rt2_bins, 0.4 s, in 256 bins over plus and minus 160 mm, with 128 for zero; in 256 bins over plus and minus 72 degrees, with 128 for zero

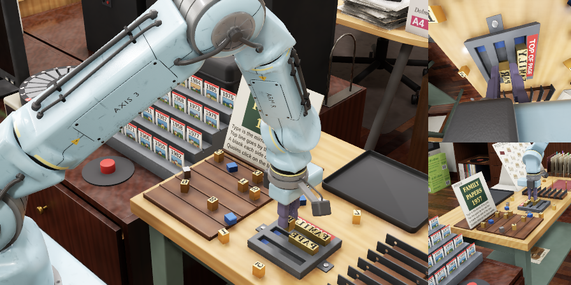R 524 -159 52, 0 0 -100, 100 -1 0, 16. Base. Camera -195 -706 769, 60 61 -53, 71 -70 -1

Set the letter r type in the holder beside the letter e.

0 126 128 127 128 128 128 219 128 128 128
